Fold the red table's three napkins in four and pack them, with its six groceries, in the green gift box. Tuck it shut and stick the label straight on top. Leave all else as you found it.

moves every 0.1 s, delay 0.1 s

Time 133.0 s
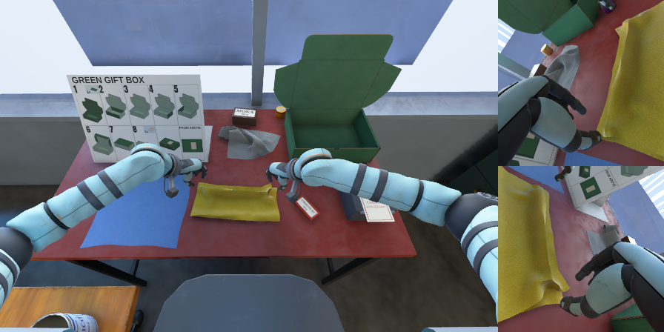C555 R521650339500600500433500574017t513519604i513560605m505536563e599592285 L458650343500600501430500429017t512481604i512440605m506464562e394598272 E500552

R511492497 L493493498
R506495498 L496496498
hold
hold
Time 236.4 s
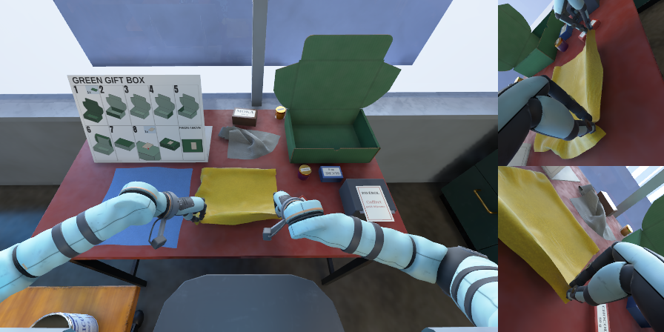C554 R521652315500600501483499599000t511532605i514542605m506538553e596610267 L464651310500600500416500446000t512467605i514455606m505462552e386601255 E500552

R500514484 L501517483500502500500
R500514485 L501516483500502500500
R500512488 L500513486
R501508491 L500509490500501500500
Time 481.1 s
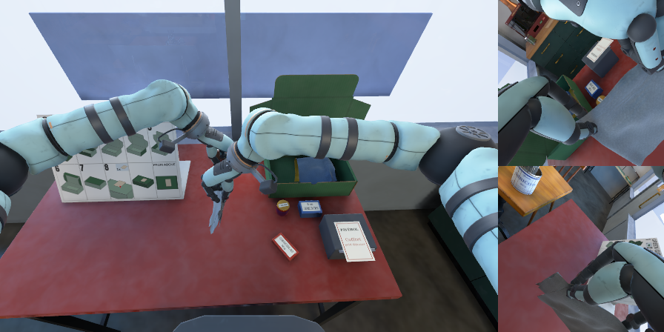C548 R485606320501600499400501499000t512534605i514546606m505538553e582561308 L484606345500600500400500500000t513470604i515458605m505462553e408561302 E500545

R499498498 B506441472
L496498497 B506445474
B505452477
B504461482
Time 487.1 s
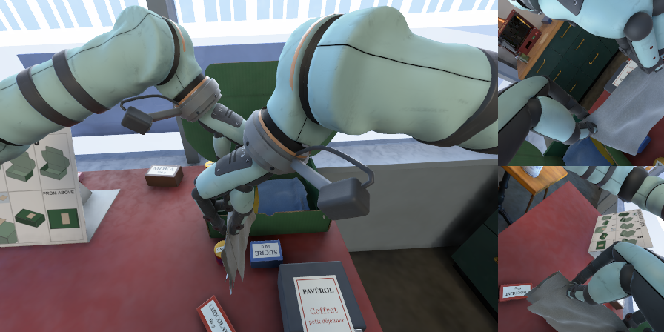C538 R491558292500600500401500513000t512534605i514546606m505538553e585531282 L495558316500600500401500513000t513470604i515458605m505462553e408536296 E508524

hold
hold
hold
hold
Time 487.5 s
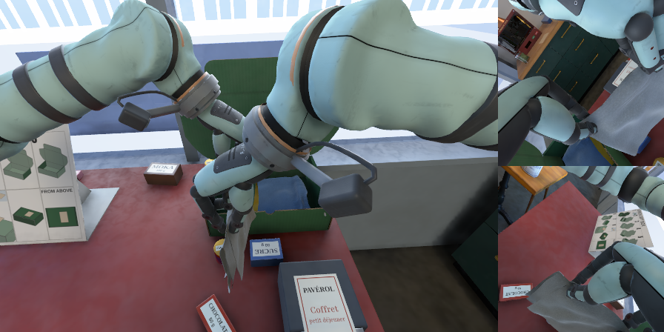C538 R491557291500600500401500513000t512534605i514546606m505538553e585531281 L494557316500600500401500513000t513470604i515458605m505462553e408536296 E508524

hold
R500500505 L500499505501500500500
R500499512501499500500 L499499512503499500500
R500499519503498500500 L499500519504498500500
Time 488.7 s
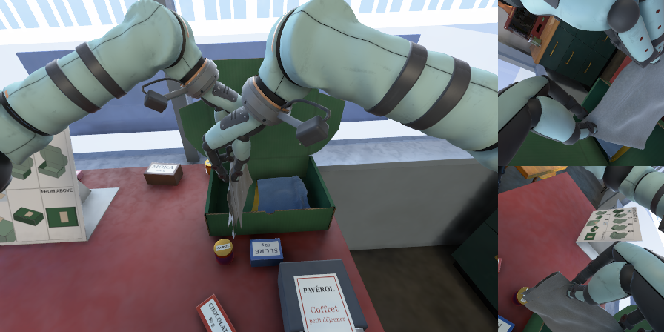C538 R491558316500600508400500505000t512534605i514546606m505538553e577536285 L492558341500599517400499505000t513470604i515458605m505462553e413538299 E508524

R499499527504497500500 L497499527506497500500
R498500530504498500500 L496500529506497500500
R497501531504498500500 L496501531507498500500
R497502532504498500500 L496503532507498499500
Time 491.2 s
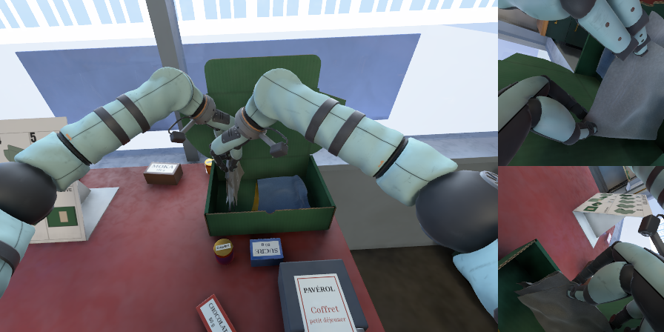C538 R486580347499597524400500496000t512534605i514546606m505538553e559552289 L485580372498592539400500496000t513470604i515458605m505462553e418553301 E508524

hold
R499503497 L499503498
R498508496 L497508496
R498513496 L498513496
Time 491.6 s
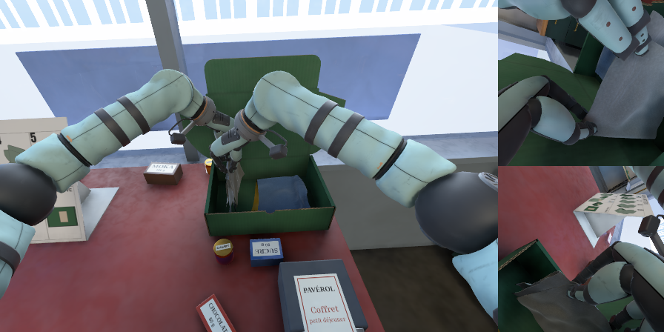C538 R485581347499597524400500497000t512534605i514546606m505538553e559552289 L485581372498592539400500496000t513470604i515458605m505462553e417553301 E508524

R500517496 L500517497
R505518497 L504518498
R509516498 L509516498
R514508499e510505499 L514508499
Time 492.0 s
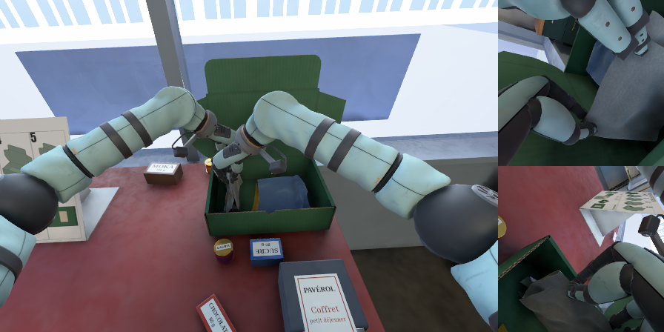C538 R486589346499597524400500496000t512534605i514546606m505538553e561557289 L485589371498592539400500496000t513470604i515458605m505462553e416557301 E508524

R519500499e514501498 L519500499
R522497499e515502498 L522497499
R524498499e515503497 L523497499
R523499499e515503497 L522499499
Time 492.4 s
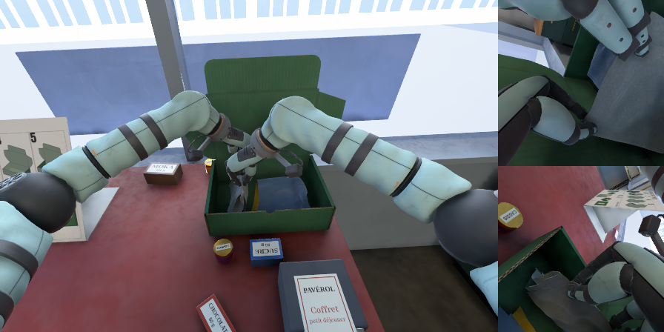C538 R494591347499597525400500497000t512534605i514546606m505538553e567558288 L493591372498592539400500496000t513470604i515458605m505462553e421558302 E508524

R522499499 L522499499
R521501499 L521501499
R521501499 L521501499
R521503499 L521502499
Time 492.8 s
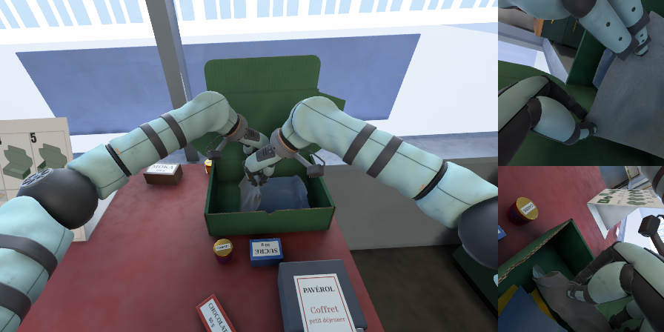C538 R503591347499597524400500496000t512534605i514546606m505538553e575560287 L503591372498592539400499496000t513470604i515458605m505462553e429558304 E508524

R520504499 L520504499
R520505500 L520506499
R520506500 L519507499501500499500
R519508499500500499500 L518507499
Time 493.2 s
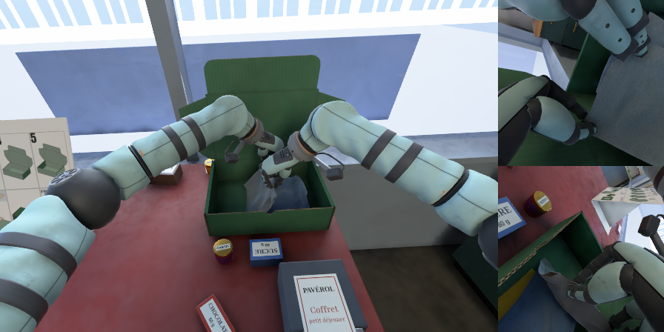C538 R512594348499597525400500496000t512534605i514546606m505538553e581562285 L512594372498592539400500496000t513470604i515458605m505462553e437559305 E508524

R518509499 L518508499500500499500
R517509499500500498500 L517509499500500498500
R516511499 L516510498
R515512499500500498500 L515512498501500498500
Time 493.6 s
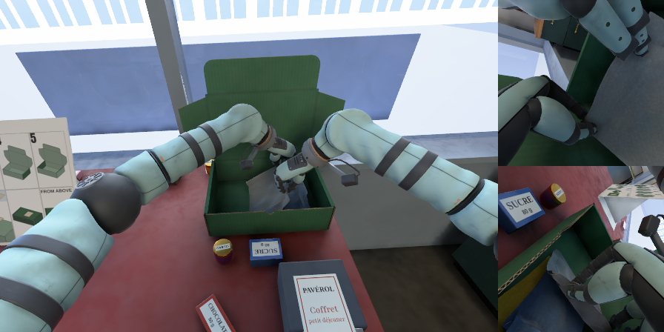C538 R520599348501597524400502496000t512534605i514546606m505538553e585564283 L520599373500592539400502496000t513470604i515458605m505462553e445561305 E508524

R515512499500500497500 L515513499501500497500
R514513499500500496500 L513513499500500497500
R513514499500500496500 L512513499500500497500
R510511499 L509511498501500497500
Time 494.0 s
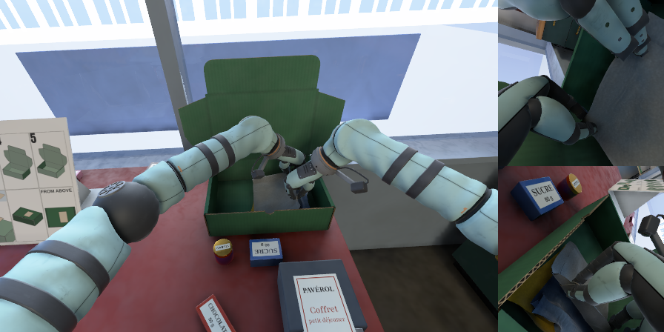C538 R527605348505597524400506496000t512534605i514546606m505538553e588567281 L526605373504592539400506497000t513470604i515458605m505462553e451565304 E508524

R506507499500500498500 L506508498501500498500
R503503499
L500500498500500499500
hold
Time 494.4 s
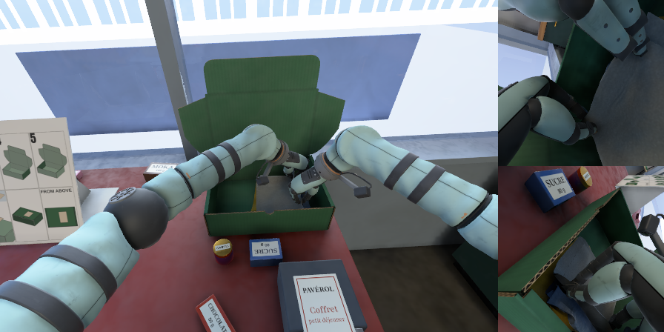C538 R530609348507597524400509496000t512534605i514546606m505538553e589569280 L529609373506592540400508497000t513470604i515458605m505462553e454567303 E508524

R499498498 L499498498
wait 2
R498498499 L498498498
L497497497
hold
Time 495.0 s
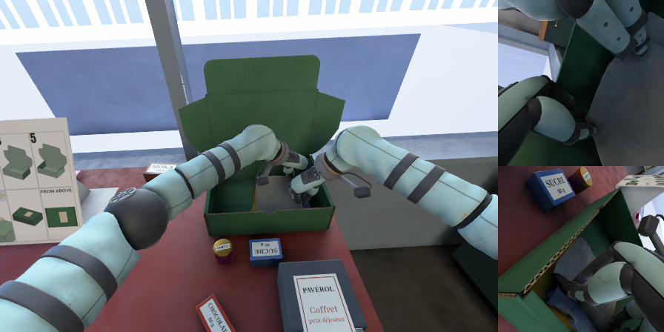C538 R529609348507597524400509496000t512534605i514546606m505538553e589569280 L529609373507592540400509497000t513470604i515458605m505462553e454568303 E508524

hold
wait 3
Rt501509497i501490497 Lt500491497i500508497m500500501
R500499499t501500499i501499499m500500503 L500498498t500499499i499498500m500501504
R501499499501500499500t500490499i499509499m500498505 L501498498500500499500t500507500i498488500m500502507
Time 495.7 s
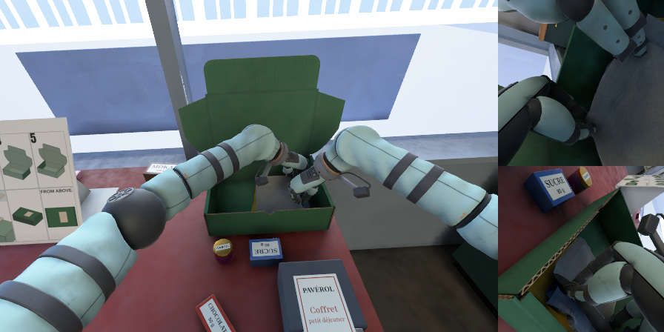C538 R529609348507597524400509496000t512534605i513546606m505538553e589569280 L529608373507592540400509497000t513470604i515458605m505462553e453568303 E508524

R502498498t500487499i499513499m500499505 L501499498t500510500i499484500m500500505
R502498498500500499500t500486499i499514499 L501499498500500499500t500510501i499484500m500500505
R502499499500500498500t500492500i499508500m500500502 L502498498500500499500t500506500i499491500m500499503
R502499499i500503500m500500502 L502498498500500499500
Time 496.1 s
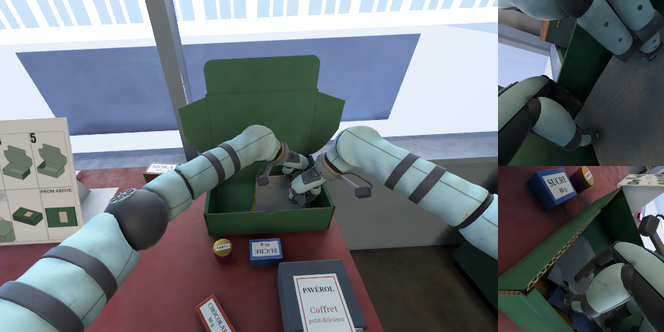C538 R530609348509597525401510496013t512521604i513558605m505536558e590568280 L530609373508592539401510497013t513479605i513442605m506463560e454568302 E508524

R502498499500500499500 L502498498500500498500m500500502
Ri500499500m500500502
R501498499t500501500m500500502
L499498498
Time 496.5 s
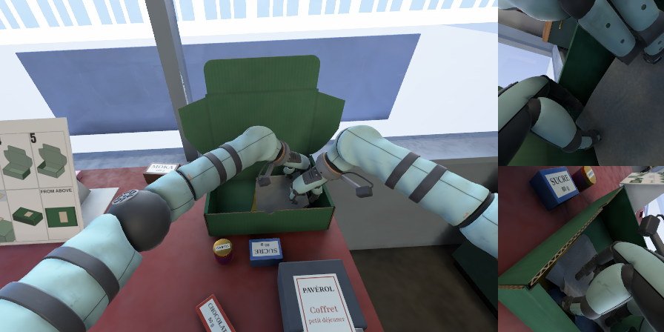C538 R531609348510596525401512496016t512519604i513559605m505536560e590568280 L531609373510592539401512497015t513480604i512441605m506463562e455568302 E508524

Rm500500502
Rm500501501
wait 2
R501496499 L501496497
R502494499 L503493497
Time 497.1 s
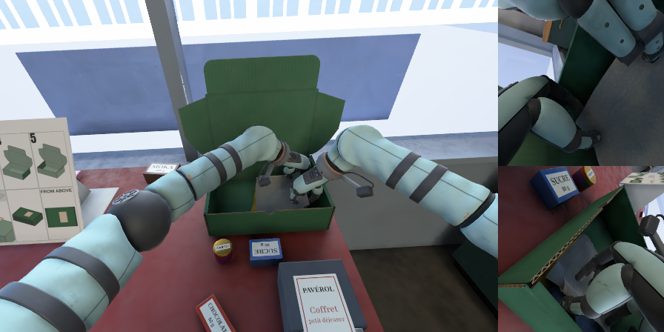C538 R532609348510596525401511496015t512520604i513559605m505537562e590568280 L531609373510592539401512497015t513480604i512441605m506463562e455568302 E508524

R504490499 L504490497
R504486498 L504487497
R503484498 L502483496
R502483498 L500481495i500501500
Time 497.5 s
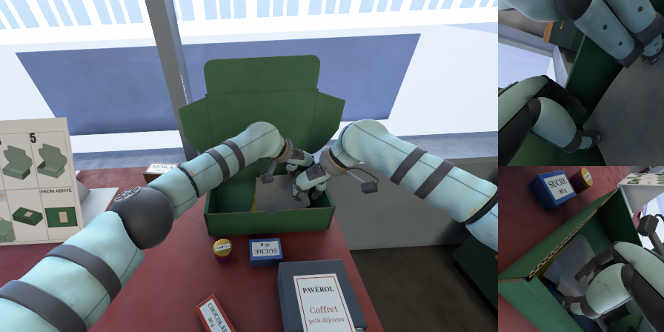C538 R533606348510596525401511496015t512520604i513559605m505537562e591566280 L532606373509592539401512497015t513480604i512441605m506463562e457566302 E508524

R499481497499500501500 L496480495500500501500e497488502
R497478496498500502500 L492477494500500502500e493486504
R495476495497501502500 L487473492499500503500e487486504
R494475493496501502500 L482472490499500503500e483486504
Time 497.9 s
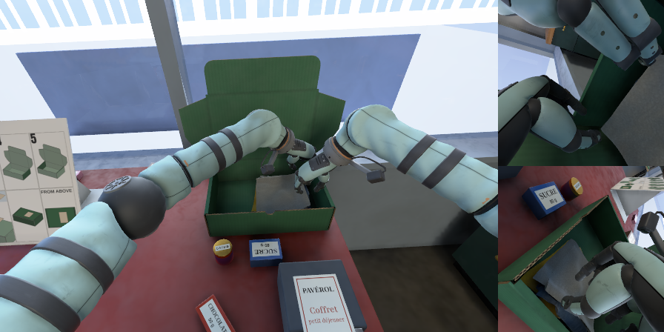C538 R533598347509597523401510496015t512520604i513559605m505537562e591562280 L531597372508592539401510497015t513480604i513442605m506463562e453562304 E508524

R494475491496500503500 L479473490499501503500e480487503
R494477490497500503500 L477475489499500503500
R496481489498502503500 L475480489498499502500
R498481487499503503500e507490496 L474482489497498501500
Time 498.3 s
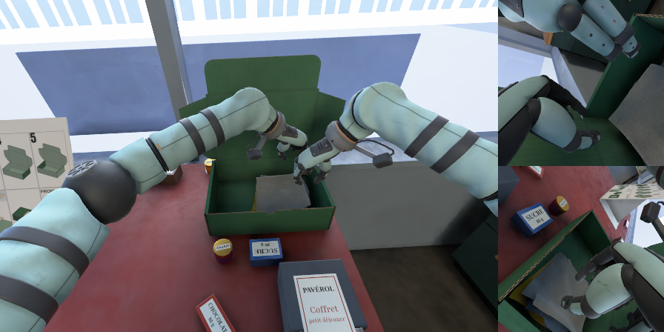C538 R531587344505598518400506497015t512520604i513559605m505537562e592557281 L523586367504592538400505496015t513480604i513442605m506463562e443555305 E508524

R498484484498503503500 L472484488497497501500
R498485481498503502500 L470485487497497501500
R499487479499503502500 L467488487497497501500
R500487479499503503500 L466489488497497501500
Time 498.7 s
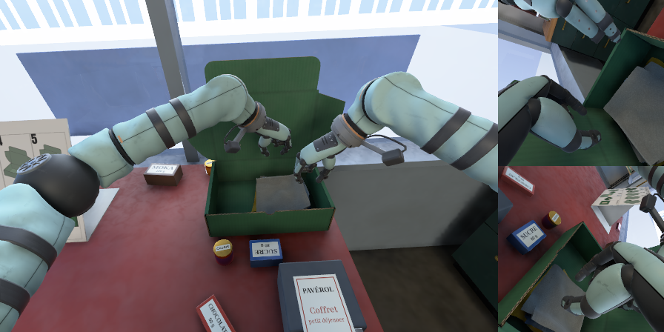C538 R530581338502599516400502501015t512520604i513559605m505537562e597554278 L511580363501594535400504492015t513480604i513442605m506463562e430552305 E508524

R500491481498502502500 L471492489497498501500
R500494486499501501500 L479495492
R500496492499501501500 L489498495499499500500
L496499498
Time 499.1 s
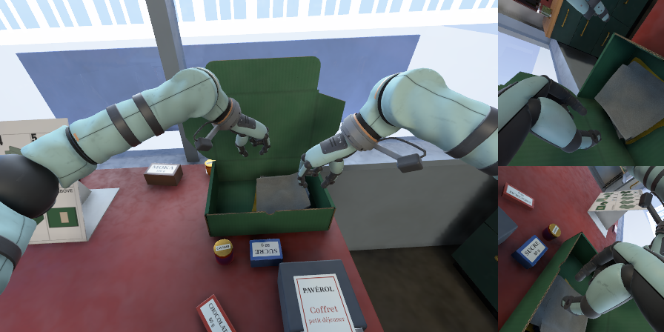C538 R530577330500599515400499505015t512520604i513559605m505537562e602552275 L499577359499595532401503489015t513480604i513442605m506463562e418550302 E508524

hold
hold
hold
hold
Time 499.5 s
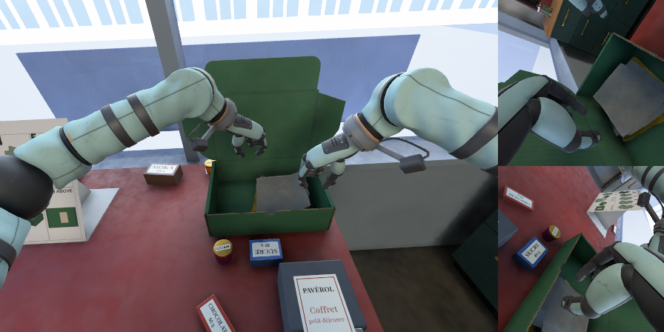C538 R530577330499599514400499505015t512520604i513559605m505537562e602552274 L498577358499595531401503488015t513480604i513442605m506463562e417550302 E508524

hold
L501499499
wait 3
Li500498501m500500501
Lt500507501i501491501m499500509
Lt500518502i500481501m498488529
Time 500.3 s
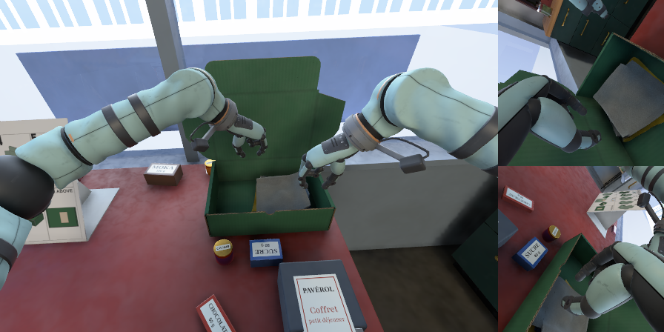C538 R530577330499599514400499505015t512520604i513559605m505537562e602552274 L498577358499595531401503488016t513480604i512440606m506463563e418550302 E508524

Lt500525500i503477499m497469539
Lt500525498i504478498m498451534
Li505486498m500462518
Lm501473504
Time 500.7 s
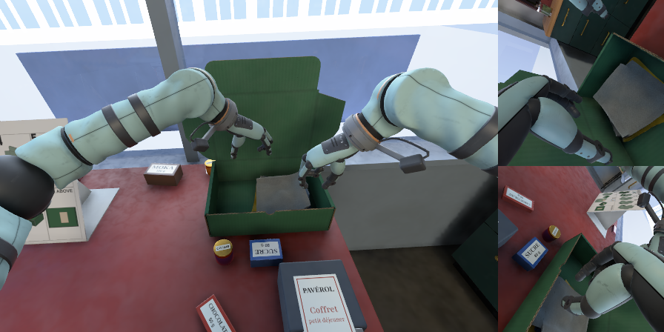C538 R530577330499599514400499505015t512520604i513559605m505537562e602552274 L498577358499595531401503488061t513502605i515418606m503439602e418550302 E508524

Lm501487499
hold
hold
Rt500496501i500505501m500500504 Lm500499500
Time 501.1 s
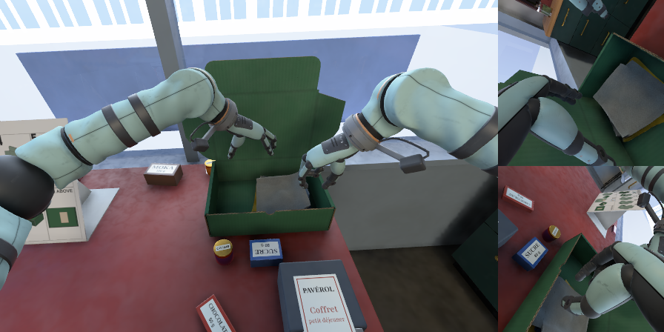C538 R530577330499599514400499505015t512520604i513559605m505537562e602552274 L498577358499595531401503488081t513511603i518413605m504411605e418550302 E508524

Rt500486502i501515502m499502519
Rt500476501i501524501m498521537
Rt500474498i503524498m496548538
Rt500481497i505517497m499551525
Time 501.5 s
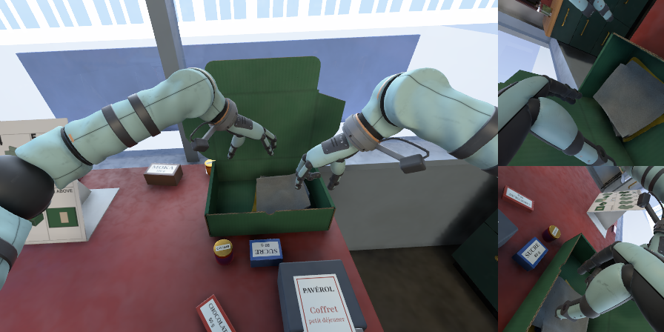C538 R530577330499599514400499505044t512504606i513577607m504544589e602552274 L498577358499595531401503488081t513511603i518413605m504410605e418550302 E508524

Ri504508498m500531508
Rm501516500
hold
hold
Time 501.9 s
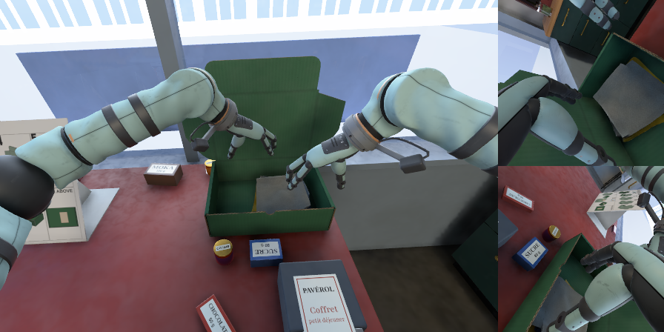C538 R530577330499599514400499505081t512490603i517588605m503585605e602552274 L498577358499595531401503488081t513511603i518413605m504410605e418550302 E508524

R495498494501498500500t500508501i500496501m500495500 L491498499500497500500t500496501i500502500m500504500
R488499489501496500500t500509501i500490501m500488500 L482498498500493500500t500492502m500502500
R481499485500494500500i500489501m500488500 L472498498500488501500t500497501m500502500
R477499481500493499500t500506500i500495500m500495500 L465498499500485501500m500502500
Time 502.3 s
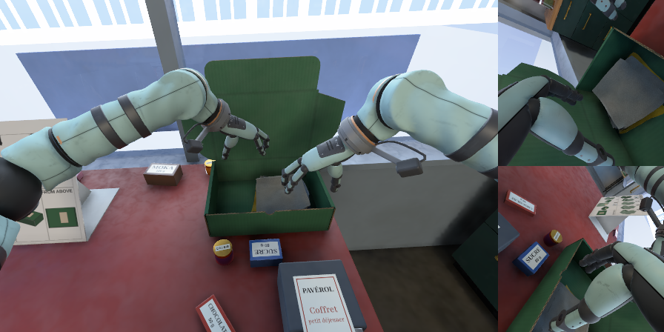C538 R527577327499599514400498502076t512496604i518585605m503584605e602552275 L494577358497595531401502483081t513508604i518416606m504412605e414549300 E508524

R476500479500492499500t500505500i500496500m500496500 L463498499500484501500
R476501479500492500500t500505501i500498500m500498500 L464498500500484501500
R478501480500492500500t501514500i500491500m500494499 L465499501500484501500
R479502480500492500500t500502500i501500500m500499500 L467499501500483501500
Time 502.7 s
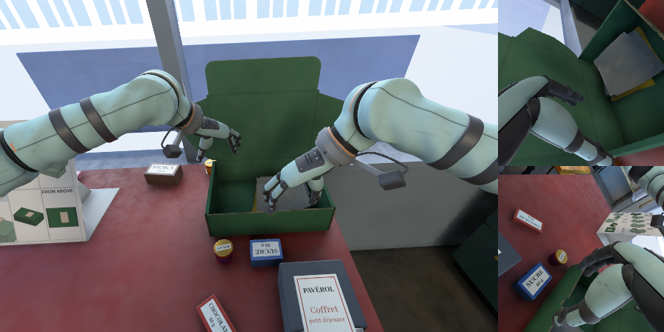C538 R517578319498599514400500491062t512502604i517577606m503577605e599553277 L478577359488595530408501461078t513507604i518418606m504414605e403547295 E508524

R479502480500492500500t500509500i500496500m500497500 L468498502500483501500
R479502480500492500500t500494500i500503500m500502501 L469498503501484501500
R479503481500492500500m500501500 L470498503501484502500
R480503481500492500500 L472499504500484502500
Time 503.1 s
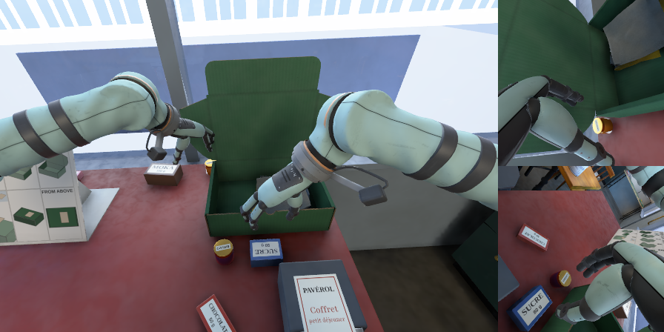C538 R507580310497599514403500477054t513508605i518574606m503574605e594554280 L462577360479594526423501436078t513507604i518418606m504414605e396544290 E508524

R481504481500492500500 L473500506500484501500
R481506481500492500500 L472501509500485500500
R480509481501492501500 L471504513500486501500
R480512480501492501500 L471508517500485501500
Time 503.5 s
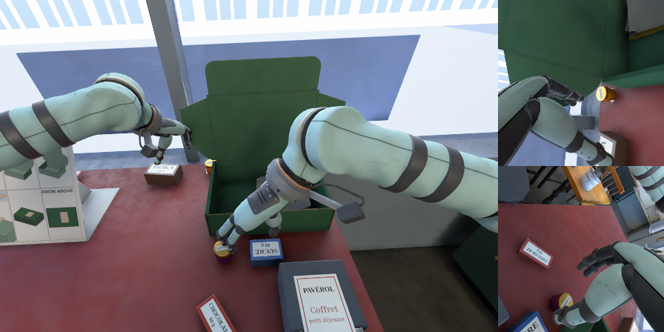C538 R497583302495599514406501465060t513503605i518576606m503575605e588555283 L449578364473594520440500420078t513507604i518418606m504414605e392543287 E508524

R481514480501492501500 L472511521500485500500
R482515481501493501500 L473513523501485500500e507505507
R483516482501493500500 L476515523501486501500
R485517483500492500500 L479515523500486501500
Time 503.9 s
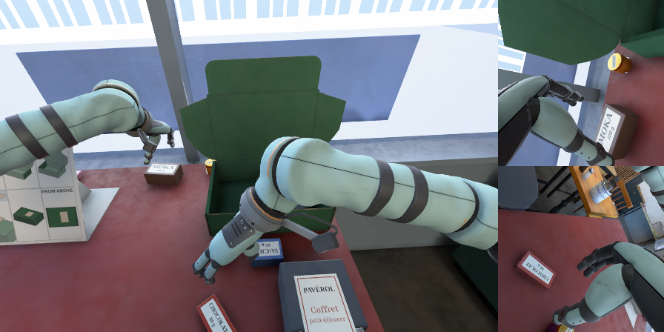C538 R489589294493599515411500455060t513503605i518576606m503575605e582560285 L436584373469594513460500408078t513507604i518418606m504414605e393544288 E508524

R487517485500492501500 L483515521500485500500
R490518487501493501500 L488516518501486500500
R492517489501494501500 L493517514501489501500
R494516491501495500500 L497517511501493501500
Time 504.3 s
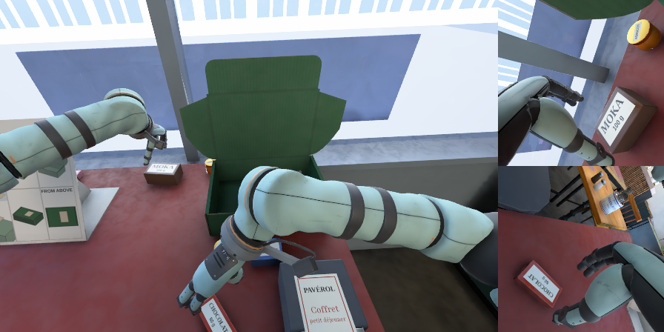C538 R483598288491598515417500445060t513503605i518576606m503575605e576566286 L428591382467594506480499402078t513507604i518418606m504414605e399548292 E508524

R496518492500496500500 L498518509501495501500
R497518494500497500500 L499518507500496500500
R498514496500497500500 L500515505500497500500
R499509497 L500511502
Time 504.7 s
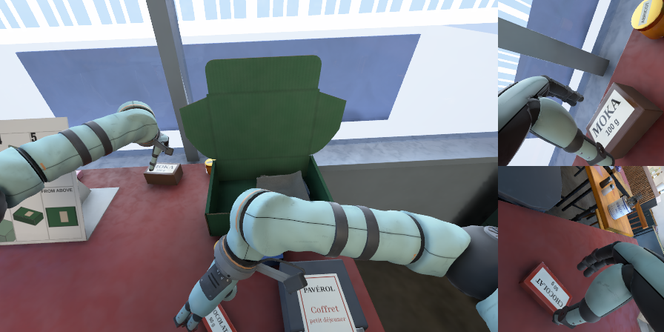C538 R481606285490598514420501440060t513503605i518576606m503575605e573572285 L427600386466594503488499401078t513507604i518418606m504414605e404552295 E508524

R500504498500499500500 L501505500
hold
hold
hold
hold
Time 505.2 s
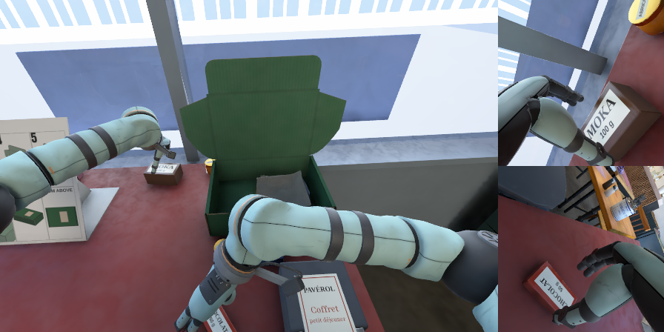C538 R480608285490598514421500439060t513503605i518576606m503575605e572574285 L427602387466594503488499401078t513507604i518418606m504414605e405554296 E508524

R502499499
R502499500 L502497499
hold
L501498498
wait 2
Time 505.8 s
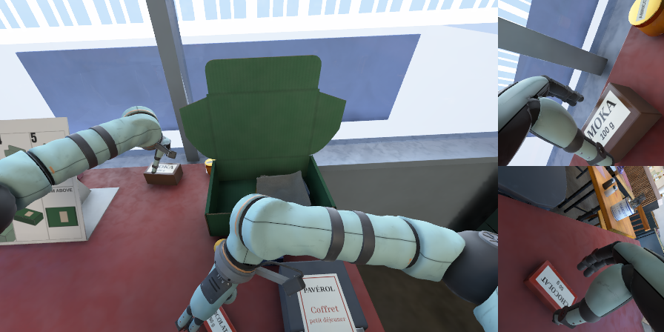C538 R481608285490598514421500439060t513503605i518576606m503575605e573574285 L427602387466594503488499401078t513507604i518418606m504414605e405554296 E508524

R501501498 L501500499
R501503498 L501503499
R500506499 L500507499501499500500
R500508499 L500510499
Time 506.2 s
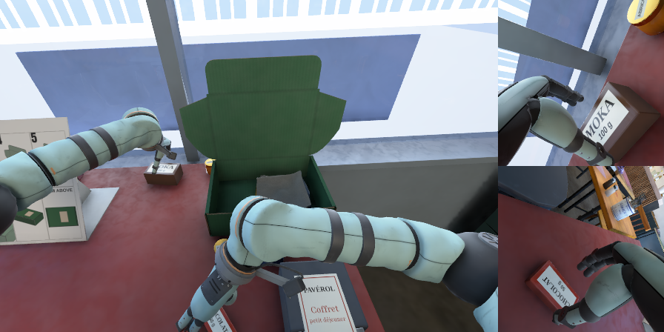C538 R481609285490598514421501439060t513503605i518576606m503575605e573575285 L427603387466594503488499401078t513507604i518418606m504414605e405555296 E508524

R500509498500500501500 L500511498
R500509498 L500510498
R500509498 L501510499
R500508499 L500510499
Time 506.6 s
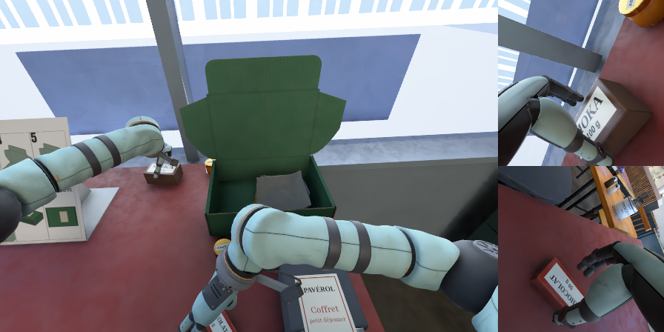C538 R480613285489598514421500439060t513503605i518576606m503575605e573578283 L427609387466594504489500401078t513507604i518418606m504414605e406557296 E508524

R500507499 L500508499
R500504499 L500504498
R501501499 L500501498
hold
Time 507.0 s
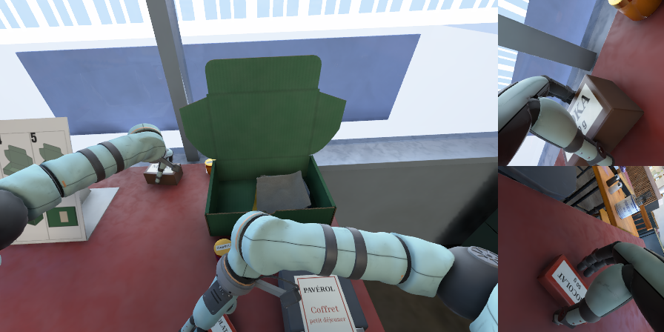C538 R480617285489598514421500439060t513503605i518576606m503575605e572581283 L426613387466594504489500401078t513507604i518418606m504414605e406560296 E508524

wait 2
Rt500503500i500496500m500495500 Lt500495500i500499499m500505500
Li500499499
Rm500495500 Lt500495500i500499499m500505500
Rt500503500i500496500m500495500 Lt500496500i500493498m500505500
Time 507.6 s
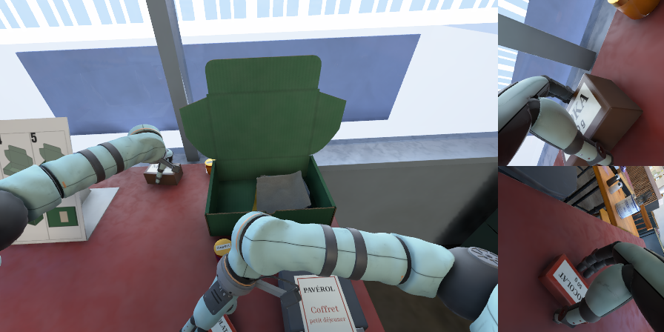C538 R480617285489598514421500439055t513505605i518573606m503572605e573581283 L426613387466594504489500401072t513503605i518419607m504418605e406560296 E508524

Rt500503500i500496500m500495500 Lt500495500m500505500
Ri500496500m500495500 Lt500495500i500493498m500505500
Rt500503500i500496500m500495500 Lt500495500m500505500
Rt500503500i500495500m500495500 Lt500495500m500505500
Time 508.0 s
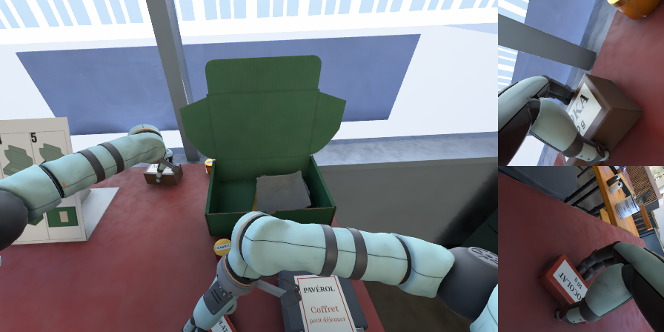C538 R480617285489598514421500439048t513507605i518569606m503567605e573581283 L426613387466594504489500401068t513499605i518415606m504423605e406560296 E508524

Rt500503500i500495500m500495500 Lt500495500m500505500
Rt500504500i500495500m500495500 Lt500499500i500499500m499500500
Rt500504500i500494500m500495500 Lt500495501i500502501m500501500
Rt500499500i500494500m500500499 Lt500491500i500505501m500503499
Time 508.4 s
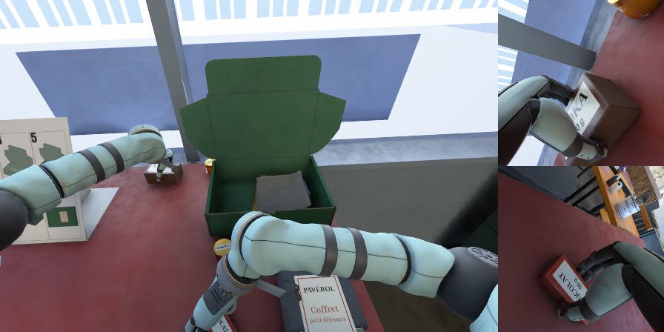C538 R480617285489598514421500439039t513511605i518563606m503561605e573581283 L426613387466594504489500401063t513496604i518414605m504426605e406560296 E508524

Ri500494500m500501500
Rt500504499i500498499m500498499 Lm500504500
Rt500510499i500497499m500496500 Lt500491500m500504500
Rt501514498i500496498m500495499 Li500499500
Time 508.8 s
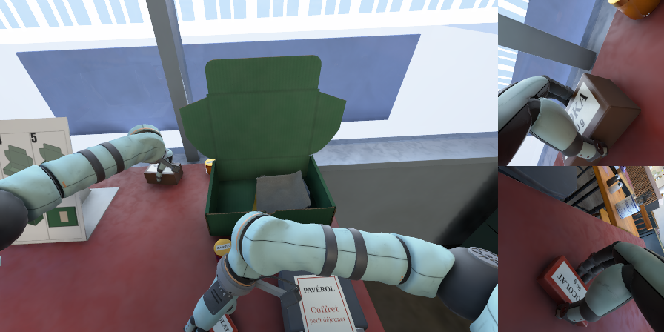C538 R480617285489598514421500439039t513509605i518559606m503561605e573581283 L426613387466594504489500401060t513495605i517419607m503426605e406560296 E508524

Rt500511499
Rt500511499i500493499m500495499
hold
hold
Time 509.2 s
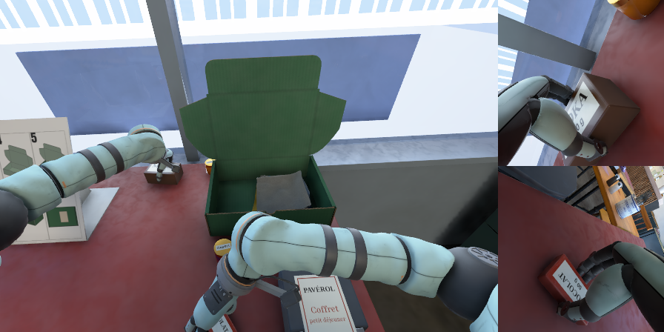C538 R480617285489598514421500439036t513512604i518560605m503560605e573581283 L426613387466594504489500401060t513494605i518417606m503426605e406560296 E508524

R501496499 L501495498i500502501m500505500
R501492499 L501491498
R501488499 L501487498
R501485499 L501484497
